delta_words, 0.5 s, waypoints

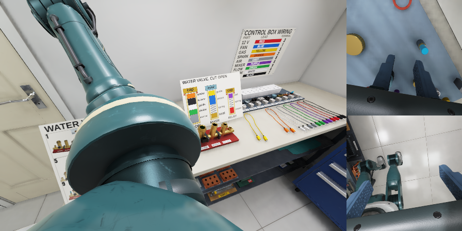R 355 165 -259, 0 100 0, 33 0 -95, 110. L -227 443 509, 3 100 -1, -52 0 -85, 32. Base. Head 71 38. Camera 532, 0 62 79, 100 0 0

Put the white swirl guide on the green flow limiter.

R up 1 tipaway 0 L left 141 down 33 near 38 tipaway 1 ccw 1 B500500500
